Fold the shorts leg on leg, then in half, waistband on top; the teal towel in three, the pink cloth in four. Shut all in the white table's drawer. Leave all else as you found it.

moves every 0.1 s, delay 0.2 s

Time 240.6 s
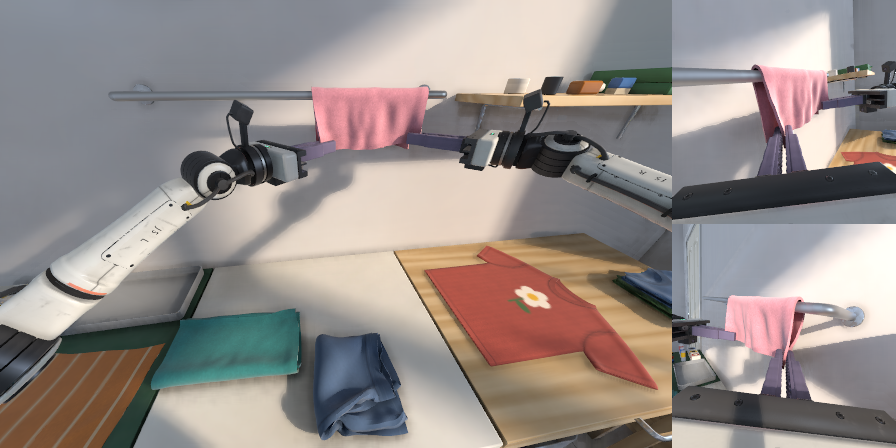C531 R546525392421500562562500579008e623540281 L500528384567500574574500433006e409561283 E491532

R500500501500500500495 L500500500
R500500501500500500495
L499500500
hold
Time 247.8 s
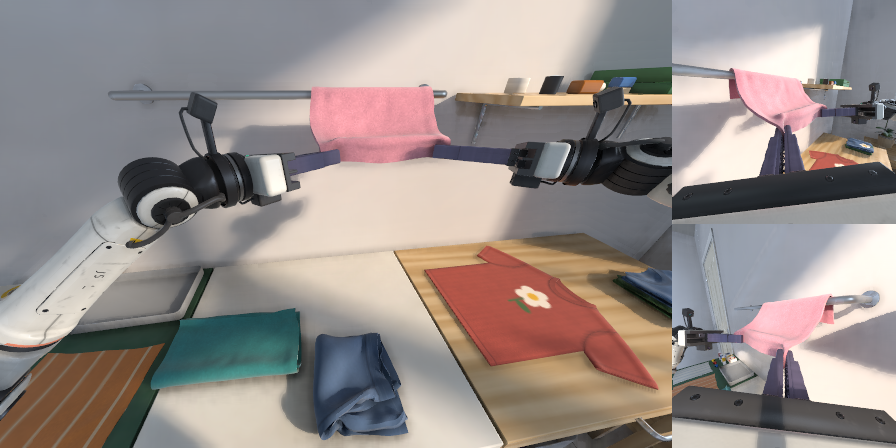C532 R550526363415505553553520582004e635540260 L502527356572503570569480430003e402569276 E491532

hold
hold
hold
hold
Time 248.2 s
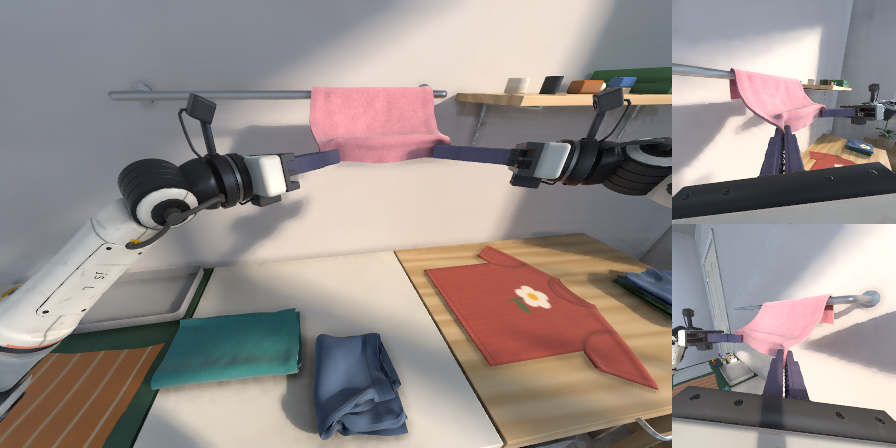C531 R550526363415505553553520583004e635540260 L502527356572503570569479430003e402569276 E491532

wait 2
R502500490493498502500 L501500491493501498500
R503500481486497503500 L502500481487503495500
R504500477484496502500 L502499476485503494500
R503500478484496502500 L502500477485503494500
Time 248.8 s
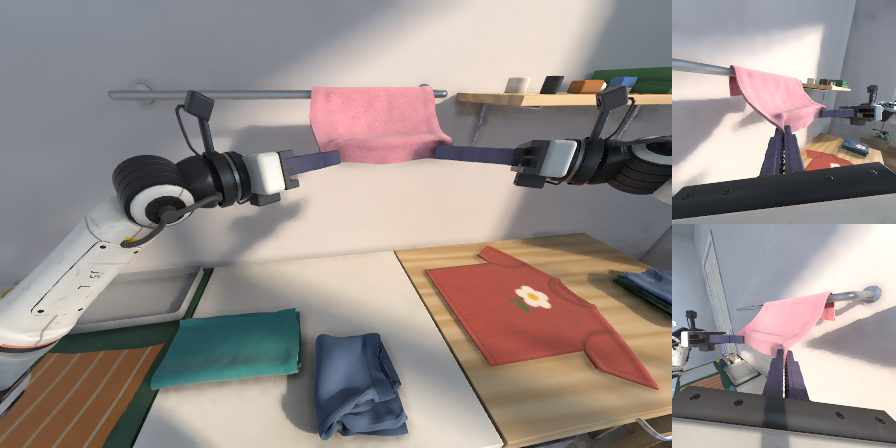C532 R551526361414507551551527582004e635540259 L502527354573506568567473431003e402569276 E491532

R503500479483496502500 L502500479484503494500
R502500478483496502500 L501500479484503493500
R502500478484496502500 L500500479485504493500
R502500479484495502500 L500500479485504494500
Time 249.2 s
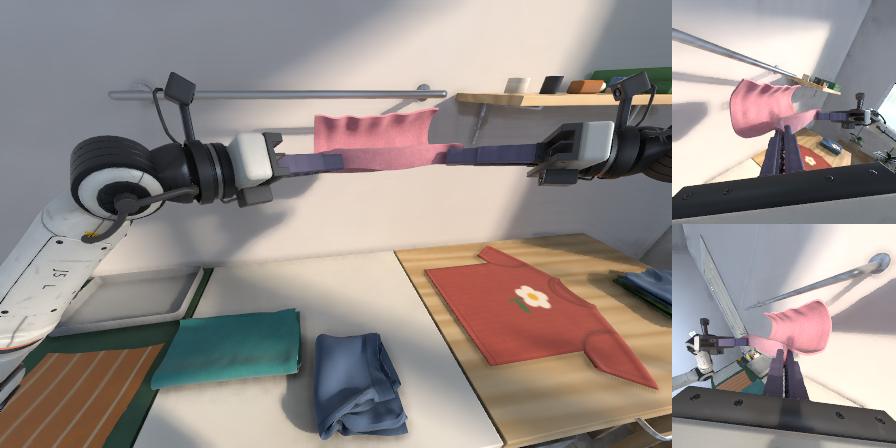C531 R552526351411516543545548575004e636539255 L503527344577514563561452437003e402568277 E491532

R502500480483495502500 L500500480485503494500
R501500480483496503500 L499500480484503494500
R501500480483496503500 L499500480484503494500
R501500481483496502500 L498500481485503494500
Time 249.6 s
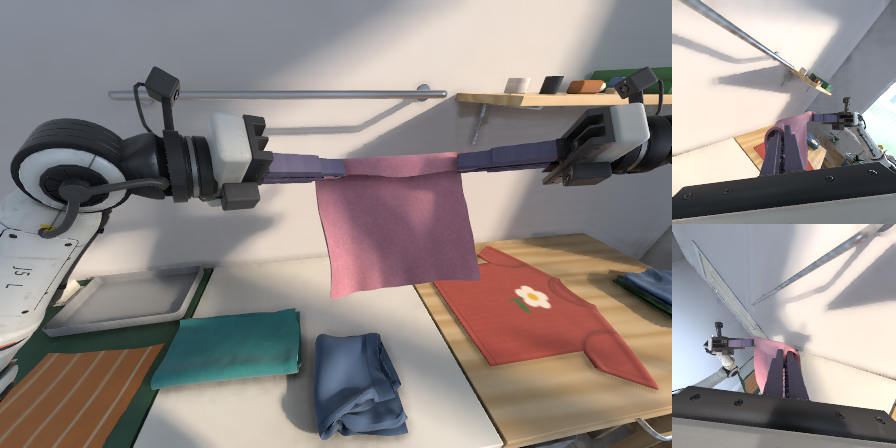C531 R552527342408522532538566564004e637539254 L504527335581520555552433447003e401567276 E491532

R501500482484496502500 L498500482485503494500
R500500482484495502500 L498500482485503493500
R500500482483495502500 L498500482485503493500
R499501482484496502500 L497500483485503494500
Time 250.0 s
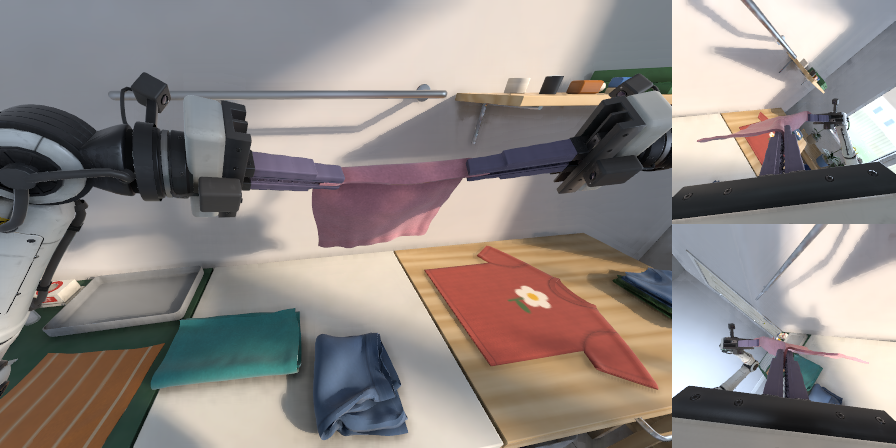C531 R552527334405525521532582548004e637539253 L503527327586524545543418462003e400567276 E491532

R497501483488498499500 L494500484488502498500
R494502483492500496500 L491501483491500501500
R488502482494501494500 L487502483492499502500
R484503482494502494500 L482503483493499503500
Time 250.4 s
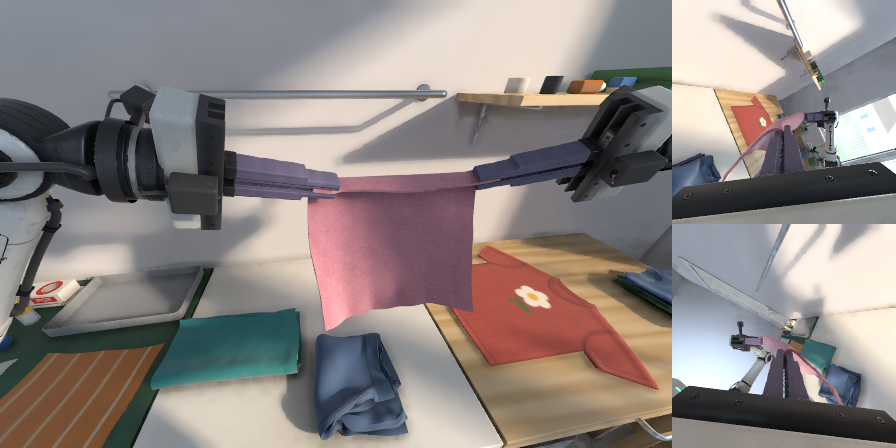C532 R550527326405528511530590532004e637539254 L501527319589527538537410478003e398567274 E491532

R479505482494502494500 L477504482493499503500
R476505482494501494500 L474505482493499503500
R472506482494501494500e497494507 L470506482493499503500
R470507481494501494500e496493509 L468507482492499503500
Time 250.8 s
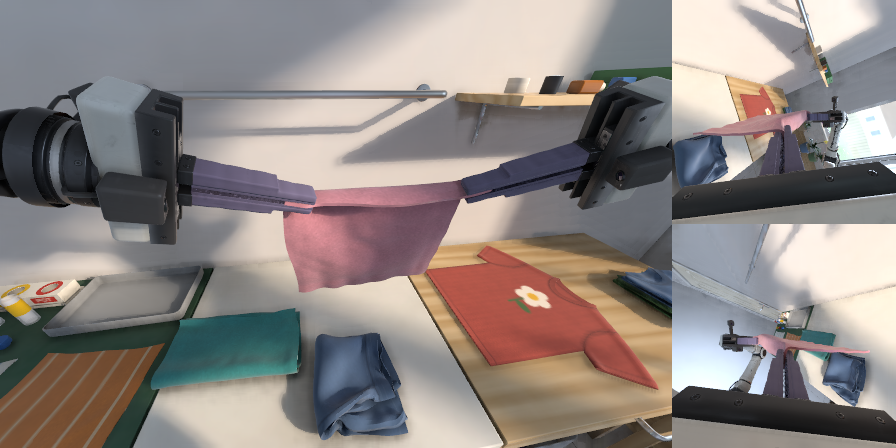C531 R542529319408537511539589523004e637538252 L493529311587534536541410488003e392564271 E491532

R468508481494501494500e495492512 L466508481492499503500
R467509482494501493500e494490516 L465508482493499503500
R466508482494501493500 L464508482493499503500
R465509481494502494500 L464509482492500503500
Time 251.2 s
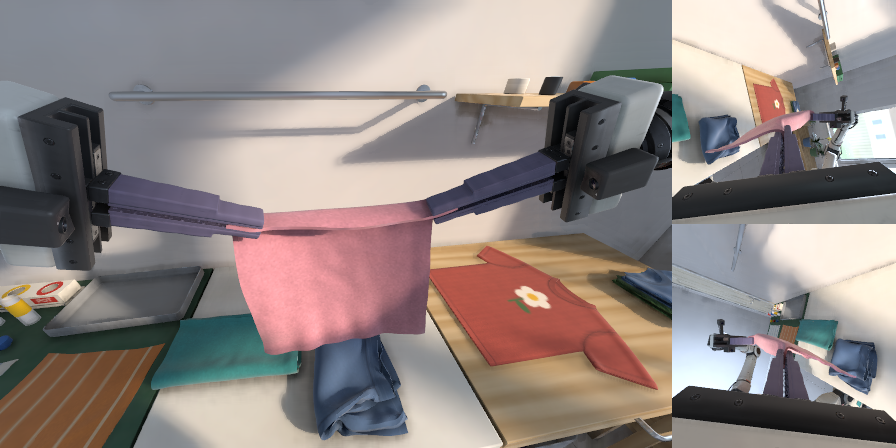C531 R529532311412546508547587514004e636536257 L480532303585542533544410499003e384564261 E491532

R466510482494502494500 L465510483492500503500
R468509482494501494500 L466510483493499504500
R469510483494501494500 L468510484493499504500
R471510483494501494500 L471509484492499503500
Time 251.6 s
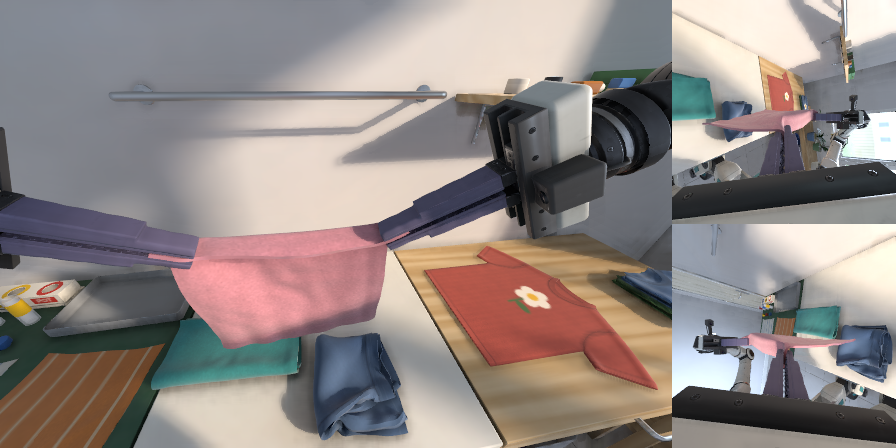C531 R514536303416555505555583505004e632531266 L465536296583548529548413508003e376564248 E491532

R475510484494501494500 L474509484492499503500
R479510485494502494500 L477510485493499503500
R481510485495501495500e485483513 L480510486494499503500
R483510485496501496500 L482510486495499503500
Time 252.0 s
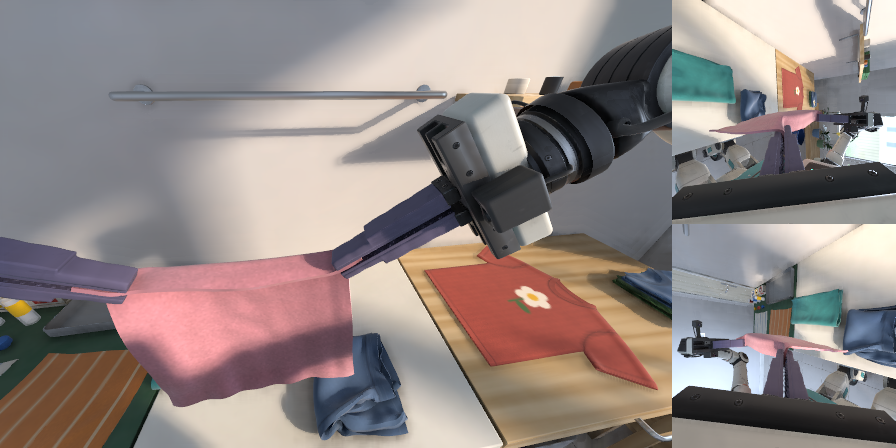C531 R501540296421562501562579497004e624524276 L453540289580554525551416518003e371563237 E491532

R485510485497501496500 L483510486496500502500
R485511486497501496500 L484510486496500502500
R485512486497500496500 L484511487496499502500
R486512487497500496500 L485512487496499502500
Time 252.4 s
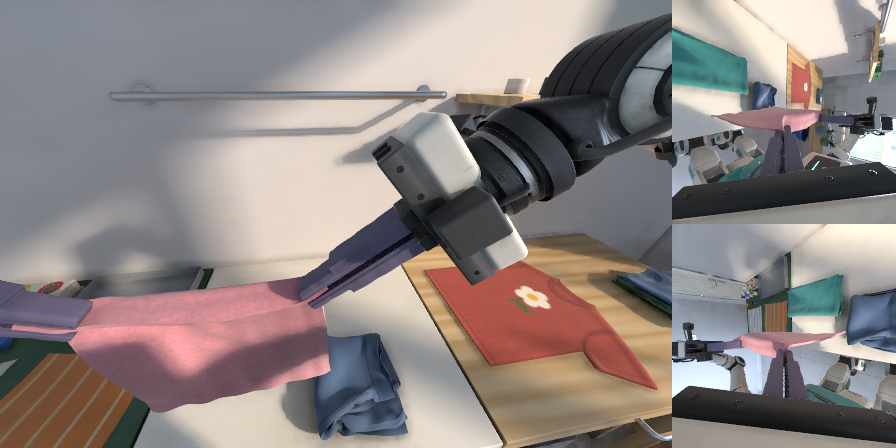C531 R494544290425566499566574492004e618517282 L445544283579558522553419524003e369564228 E491532

R488513487496501496500 L486512487495500502500
R488513487496501497500 L486513488495500503500
R488514487497500497500 L486513488496499503500e502507490
R489514487497500496500 L487513488496499502500e501505485
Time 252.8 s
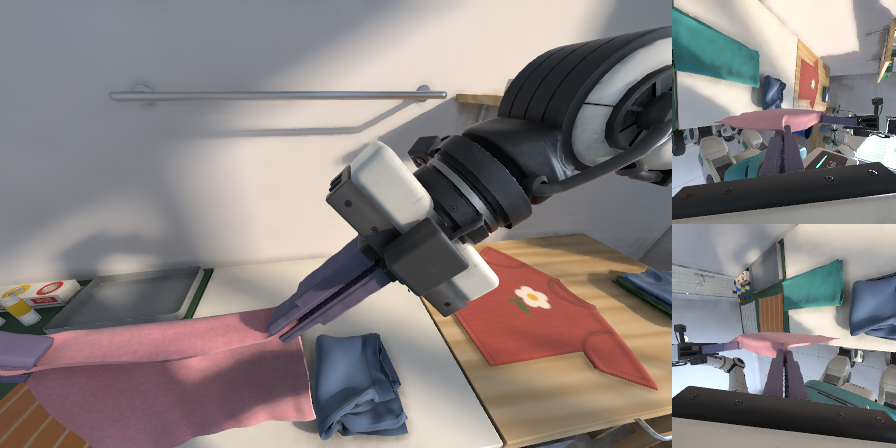C531 R488550284429570496570570487004e611513286 L439549277577561519555422530003e370569223 E491532

R491514488497501496500 L489513488496500502500e500501483
R491515488497501496500 L490514489496500502500e500500483
R492515489497501496500 L490514489495499502500e500500483
R494514490497501496500 L491513490496499502500e501500486
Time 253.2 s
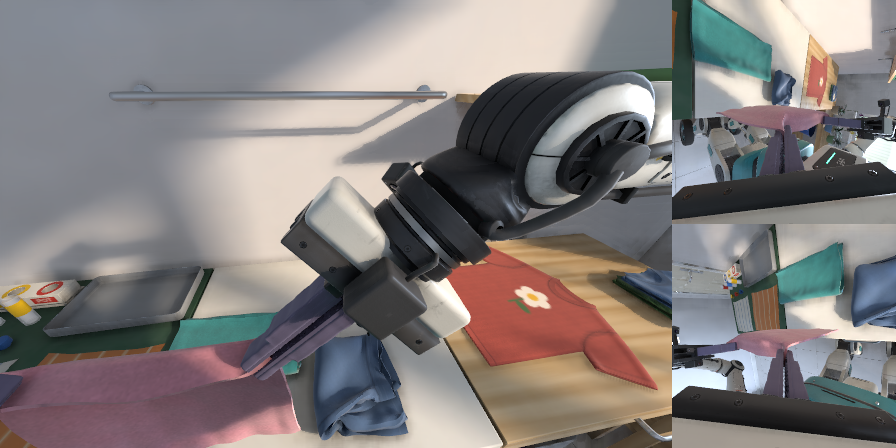C531 R482555279432573493573567483004e604509290 L434555272576564516556425534003e371572218 E491532

R497509493 L495508494498500502500e500499491
hold
hold
hold
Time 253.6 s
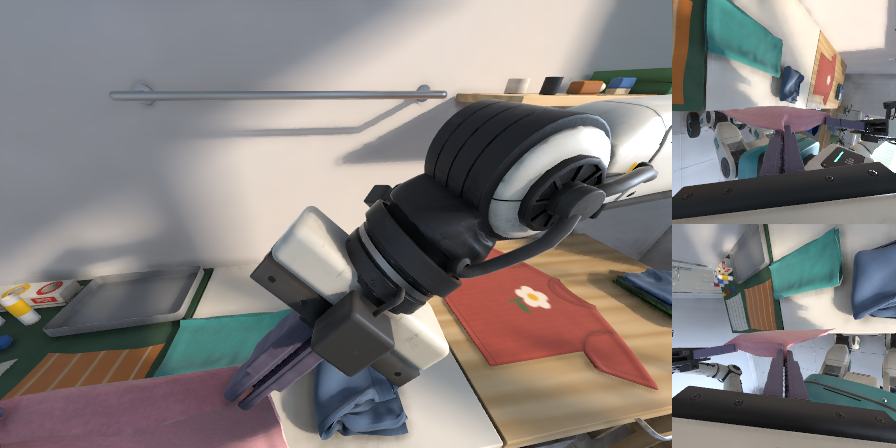C531 R480560276434575491575563481004e599506292 L431560269574566514557427538003e372573212 E491532

hold
E505507
E524529
E549561
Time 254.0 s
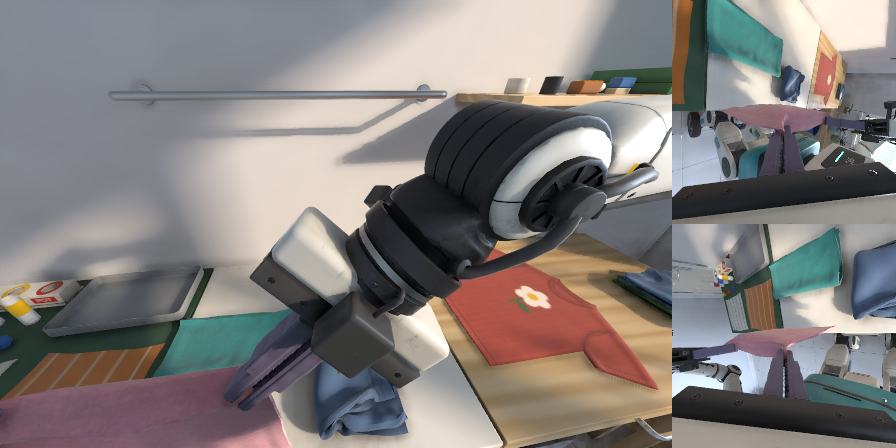C531 R480560276434575491575564481004e599506292 L431559269574566514558427538003e372572212 E491532

E570588
E576596
E565582
R501501499499500499500 E542552
